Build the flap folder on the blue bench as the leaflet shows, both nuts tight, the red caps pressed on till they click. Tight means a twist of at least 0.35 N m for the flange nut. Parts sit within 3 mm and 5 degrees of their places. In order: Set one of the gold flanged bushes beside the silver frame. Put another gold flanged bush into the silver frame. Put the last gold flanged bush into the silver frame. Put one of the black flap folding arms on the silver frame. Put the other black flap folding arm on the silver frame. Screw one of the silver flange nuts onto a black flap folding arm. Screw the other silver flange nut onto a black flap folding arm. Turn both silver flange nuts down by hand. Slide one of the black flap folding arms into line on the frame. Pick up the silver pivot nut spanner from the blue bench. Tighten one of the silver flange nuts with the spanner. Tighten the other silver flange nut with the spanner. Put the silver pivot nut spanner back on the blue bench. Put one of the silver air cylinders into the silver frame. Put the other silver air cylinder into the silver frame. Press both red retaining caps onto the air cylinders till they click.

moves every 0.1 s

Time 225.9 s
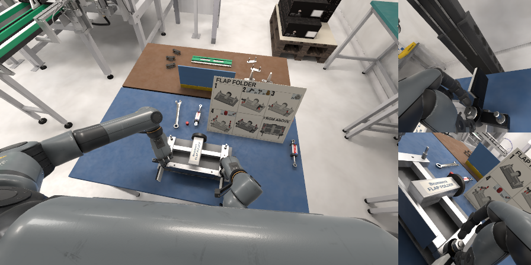C560 R527670302498600506485493599008t515529623i525565624m506545564r487542557e572608196 L459672315502600496453504588010t516472623i525434625m506457572r487460563e397589281 E504560

R500500501500488500500t502498501m500498507r500498506 L500500500500489500500m500500503r500500504
R499501502500467500500m500499507r500498507 L499500500500468500500m500500502
R499500502500452500500m500500506r500499505e592479563 L499500500500455500500
R500499502500449500500i500501501m500501504r500500503 L499500501500452500500
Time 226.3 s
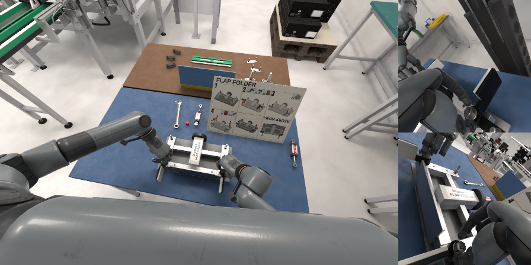C560 R526671302496600506447493584009t516527624i525565624m506543572r487540565e595605211 L459672315503600497423504563010t516472623i525434625m506457574r487460566e391588273 E504560

R501500502500451500500r500500502 L499500501500454499500
R501500502499455501500m500500501e548454586 L498500501501457499500t501500500
R501499502499458500500m500500501e528456580 L497500500501459500500
R500499501499459500500 L497500499501460500500
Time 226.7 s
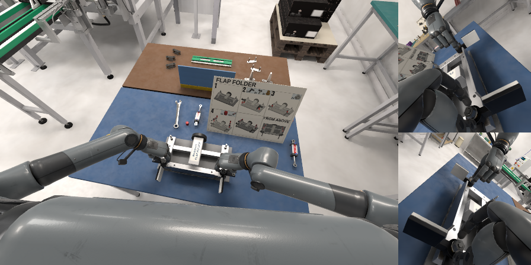C560 R526671302494600503403494524010t516527624i525566625m506544574r487540566e616587245 L458672316504600500400504495010t517472623i525434625m506457574r487459566e383584257 E504560

R501500500499460500500e500465569 L498500499501461499500
R501500501499459500500 L501499498501461499500m500500501e510521444
R499499500498455500500e482492547 L502499498501458499500e531541425
R498498499498454500500 L499500498501456500500
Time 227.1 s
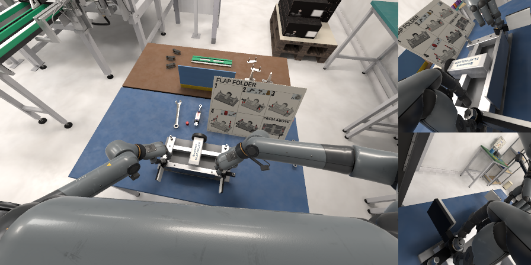C560 R526672302494600500408495462011t516527624i525566625m506544575r487540566e614577270 L458672315504600503421505439011t517473623i525434625m506457575r487459566e388593234 E504560

R498497499499469501500 L497500498501470501500
R499498500499487501500 L498499499501488501500
hold
hold
